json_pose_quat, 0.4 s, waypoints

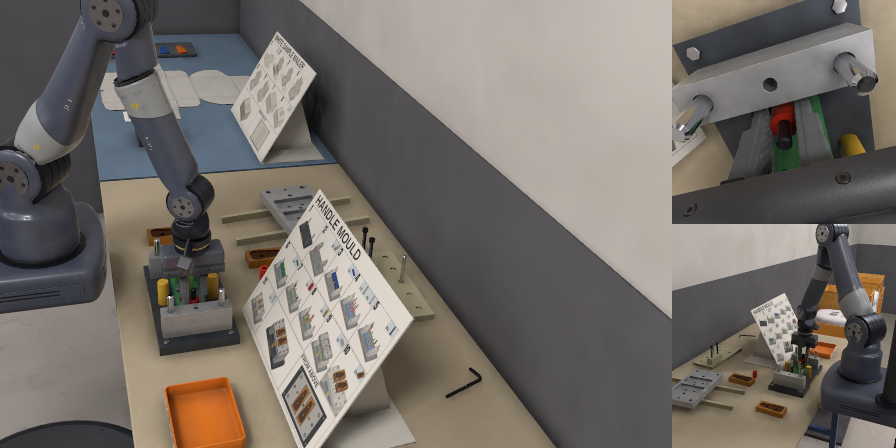R 326 -154 64, 0 0 -100, -100 0 0, 20. Base. Camera 159 -1294 899, 32 81 -49, 94 -32 7
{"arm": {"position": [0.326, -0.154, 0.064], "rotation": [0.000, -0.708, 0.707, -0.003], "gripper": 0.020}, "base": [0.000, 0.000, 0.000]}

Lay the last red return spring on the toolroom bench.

{"arm": {"position": [0.326, -0.162, 0.142], "gripper": 0.000}}
